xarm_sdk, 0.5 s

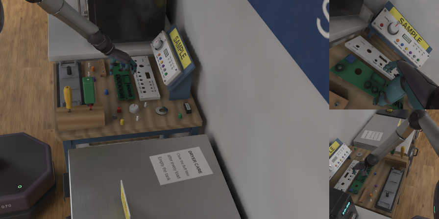R 643 -161 60, 0 -4 -100, 100 -6 1, 84, tips 15 -3 125, 24 96 125, 6 96 125, -10 40 66, -21 39 59. Base. Camera 345 -1742 1209, 24 72 -65, 96 -27 5
arm.set_servo_cartesian([643.2, -160.9, 60.3, 179.7, 2.3, 86.5])
arm.set_gripper_position(745)
arm.move_thumb(15.0, -2.8, 124.5)
arm.move_index(23.5, 96.4, 125.5)
arm.move_middle(5.9, 96.3, 125.3)
arm.move_ring(-10.1, 40.3, 66.0)
arm.move_little(-20.8, 39.0, 59.5)
base.move(0.0, 0.0, 0.0)

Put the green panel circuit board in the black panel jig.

arm.set_servo_cartesian([645.5, -158.1, 52.7, 179.5, 2.6, 86.2])
arm.move_thumb(15.1, -2.3, 124.5)
arm.move_index(23.5, 96.1, 125.5)
arm.move_middle(6.0, 96.9, 125.3)
arm.move_ring(-10.2, 40.4, 66.4)
arm.move_little(-20.8, 38.7, 59.4)
